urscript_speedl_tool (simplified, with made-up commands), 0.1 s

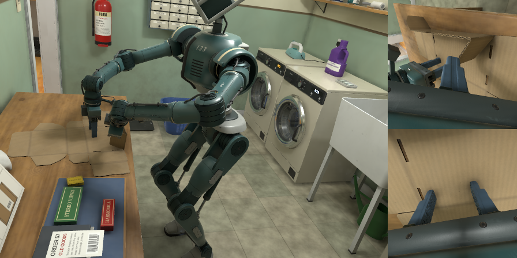R -341 648 1152, -1 100 0, 43 0 -90, 59. L -227 574 1057, -23 69 69, -4 70 -71, 0. Base. Camera 1463, 6 45 89, 99 -14 0

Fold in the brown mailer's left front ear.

right: speedl(in_tool([0.000, 0.000, 0.000, 0.00, 0.00, 0.00]), a=5)
right: rq_move(117)
left: speedl(in_tool([0.016, -0.034, -0.016, -0.22, 0.26, 1.37]), a=5)
left: rq_move(167)
set_base([0.000, 0.000, 0.00])
